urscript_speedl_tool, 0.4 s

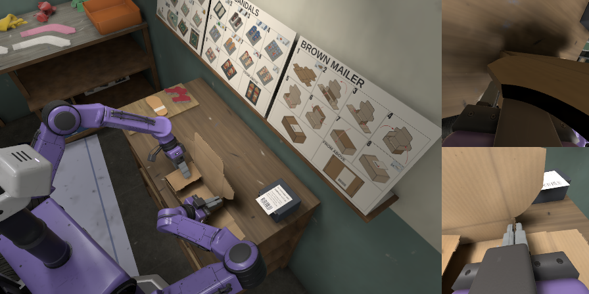R -27 1001 537, 74 39 55, 60 0 -80, 6. L -163 1004 673, 34 87 -36, 51 -49 -71, 56. Base. Camera 1884, -1 78 62, 100 1 0

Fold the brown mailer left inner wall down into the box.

speedl(in_tool([0.000, 0.000, -0.001, 0.00, 0.00, 0.00]), a=5) # right
rq_move(254) # right
speedl(in_tool([0.006, -0.020, 0.019, 0.47, 0.48, 0.10]), a=5) # left
rq_move(149) # left
set_base([0.000, 0.000, 0.000])
